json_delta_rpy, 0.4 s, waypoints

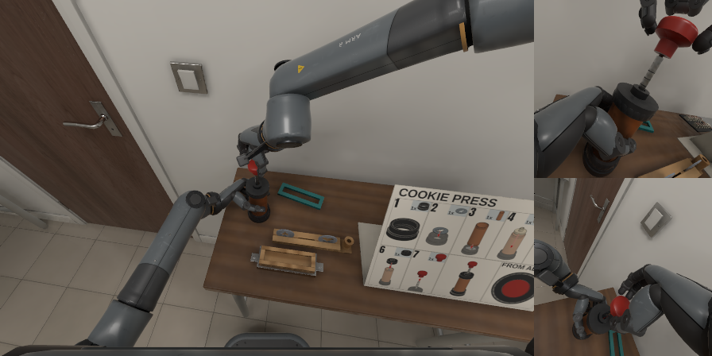R 515 31 244, 0 -1 -100, 85 52 -1, 43, tips 17 17 124, 26 76 124, 6 77 124, -13 40 67. L 514 13 81, -14 -89 -44, -98 17 -4, 36, tips 17 -16 123, 25 -67 124, 6 -72 124, -14 -43 56. Base. Head 0 53. Camera 125 0 698, 61 0 -79, 0 -100 0

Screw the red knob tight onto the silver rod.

{"right": {"position": {"x": 0.4, "y": -0.1, "z": -0.4}, "rotation": {"roll": 0.1, "pitch": 0.1, "yaw": -1.5}, "grip": 0.35, "thumb": {"thumb_x": 0.0, "thumb_y": 4.5, "thumb_z": 0.0}, "index": {"index_x": 0.0, "index_y": -4.0, "index_z": 0.0}, "middle": {"middle_x": 0.0, "middle_y": -5.4, "middle_z": 0.0}, "ring": {"ring_x": -0.1, "ring_y": 0.0, "ring_z": 0.1}}, "left": {"position": {"x": 0.0, "y": 0.0, "z": -0.1}, "rotation": {"roll": -0.1, "pitch": 0.1, "yaw": 0.0}, "grip": 0.22, "thumb": {"thumb_x": 1.3, "thumb_y": -35.0, "thumb_z": -10.0}, "index": {"index_x": 0.0, "index_y": 13.0, "index_z": -4.0}, "middle": {"middle_x": -1.0, "middle_y": 19.1, "middle_z": -7.9}, "ring": {"ring_x": 0.1, "ring_y": 0.4, "ring_z": -0.1}}}
